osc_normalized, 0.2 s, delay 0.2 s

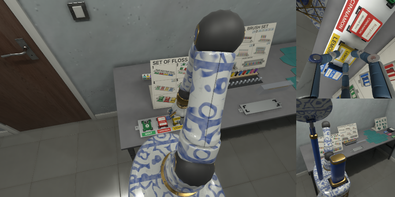R 342 -88 47, 0 0 -100, 100 2 0, 34, tips 0 -25 146, 21 12 146, -22 13 146. Base. Head -10 57. Camera 9 139 798, 54 -10 -83, -17 -98 0

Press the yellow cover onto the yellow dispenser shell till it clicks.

[0.001, -0.002, 0.018, 0.000, 0.000, 0.000, 0.76, 0.000, 0.010, -0.003, -0.018, -0.009, -0.006, 0.018, -0.010, -0.008, 0.000, 0.000, 0.000, 0.000, 0.000]
